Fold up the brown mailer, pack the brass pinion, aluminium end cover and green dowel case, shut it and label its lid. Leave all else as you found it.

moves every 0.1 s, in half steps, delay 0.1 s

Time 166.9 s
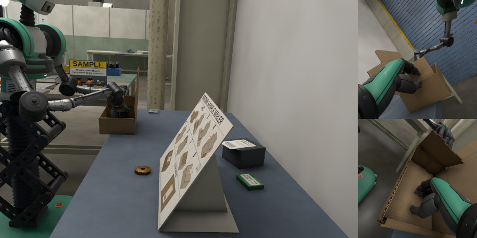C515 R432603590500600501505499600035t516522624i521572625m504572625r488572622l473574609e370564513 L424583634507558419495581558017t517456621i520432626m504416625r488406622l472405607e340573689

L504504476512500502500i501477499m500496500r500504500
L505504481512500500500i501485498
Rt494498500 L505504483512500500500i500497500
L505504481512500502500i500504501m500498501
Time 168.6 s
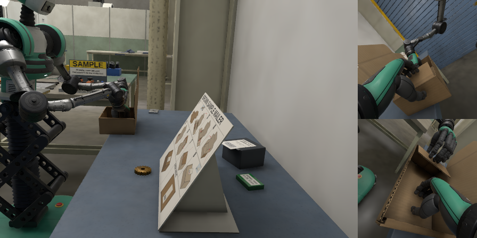C515 R432603590500600501505499600035t512521624i521571626m504572625r488572622l473574609e370564513 L424585626505582443494558581060t515490624i521416625m504414625r488418622l473416610e344570692

Rt500499500i501508501 L507512495536500502500t500494500r500503500l500503500
Rt502500501 L509506495534502502500t500495500i500504500m500505500r500503500l500503500
Rt503500501i500508501 L509502493532502501500t500494500i500504500m500505500r500503500l500503500
L512502492530502501500i500504499m500505499r500504500l500503500
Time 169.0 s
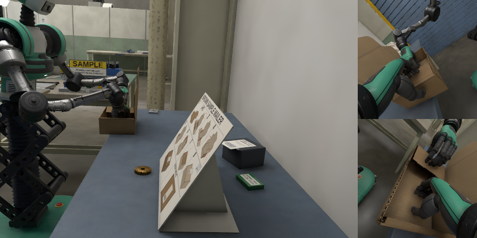C515 R432603590500600502505498600036t511521624i522572626m504572625r488572622l473574609e370564513 L425588626503594465493535593052t516485624i521419625m504417626r488422622l473420609e349566696

Rt504500501 L512504492530504503500t499494499i500504499m500505499r500504500l500503500
Rt505500500 L513504492530504503500t499493499i500503500l500503500
Rt506500500 L515514496530504503500t499492499i500503500m500504500r500502500
Rt507500500 L517530507528504501500t499491499i500504500m500504500r500502500l500502500
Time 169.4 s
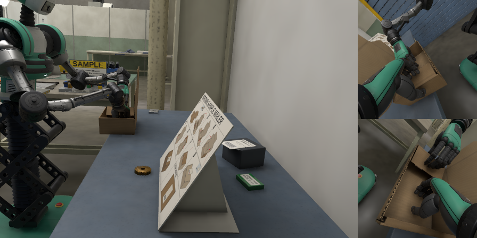C515 R432603590501600501505499600035t511522624i521572626m504572625r488572622l473574609e370564513 L426589625501599486495514599047t517484624i521424625m504421625r488426622l473424609e357563695

Rt506500500 L518536511522504502500
L516530513t499495500m500504500r500503500l500502500
Rt505500500i499507500 L514522511t500496500i499504500m500504500r500503500l500503500
Ri499506501 L512520510i499505500m500504500l500503500
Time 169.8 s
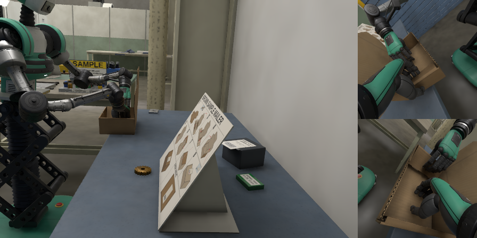C515 R432603590500600502505498600035t515522624i522572626m504572625r488572622l473574609e370564513 L429594627500600500497500600037t516478624i521426625m504425625r488428622l473426609e362562693

Ri499506501 L511516508498500489500t500496499r500503500l500503500
Rt505499501 L507510507496498477500t500496499i500504500m500503500r500503500l500503500
L505508509495498467500i500504500m500503500r500503500l500503500
L505506509495498471500t499497500r500503500
